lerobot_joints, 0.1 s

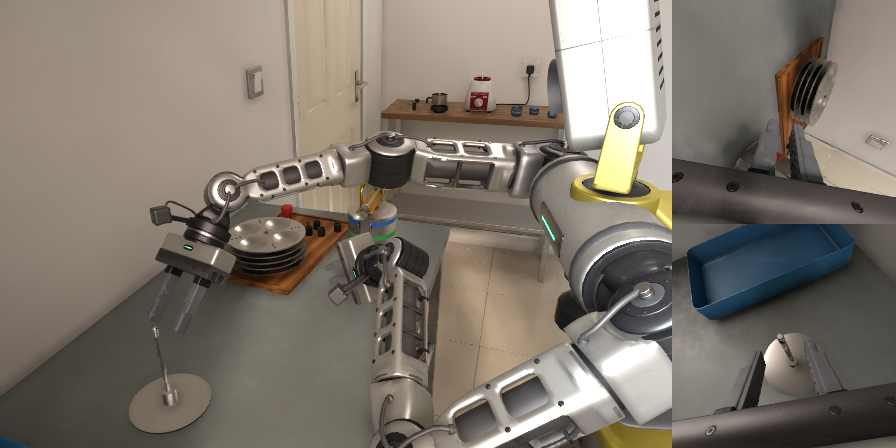R joints 96 -1 -104 36 -47 50 -41, 649 91 143, 28 64 -71, 91 -40 0, 44. L joints 52 12 -69 115 19 -68 -47, 435 -132 104, 61 -62 -50, 35 -35 87, 14. Torso joints 383. Base. Camera 302 654 581, 15 -89 -43, -99 -15 -2
{"right_j1.pos": 96.1, "right_j2.pos": -1.5, "right_j3.pos": -104.2, "right_j4.pos": 35.5, "right_j5.pos": -47.0, "right_j6.pos": 50.1, "right_j7.pos": -41.2, "right_grip.pos": 40, "left_j1.pos": 52.0, "left_j2.pos": 11.6, "left_j3.pos": -68.6, "left_j4.pos": 114.6, "left_j5.pos": 18.7, "left_j6.pos": -68.1, "left_j7.pos": -47.2, "left_grip.pos": 13, "t1.pos": 383.3, "forward.pos": 0.0, "left.pos": 0.0, "turn_left.pos": 0.0}

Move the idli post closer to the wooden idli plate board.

{"right_j1.pos": 93.6, "right_j2.pos": -5.9, "right_j3.pos": -103.4, "right_j4.pos": 27.9, "right_j5.pos": -46.7, "right_j6.pos": 51.3, "right_j7.pos": -44.2, "right_grip.pos": 40, "left_j1.pos": 52.0, "left_j2.pos": 11.6, "left_j3.pos": -68.6, "left_j4.pos": 114.6, "left_j5.pos": 18.7, "left_j6.pos": -68.0, "left_j7.pos": -47.2, "left_grip.pos": 13, "t1.pos": 383.3, "forward.pos": -0.2, "left.pos": -0.1, "turn_left.pos": 0.0}
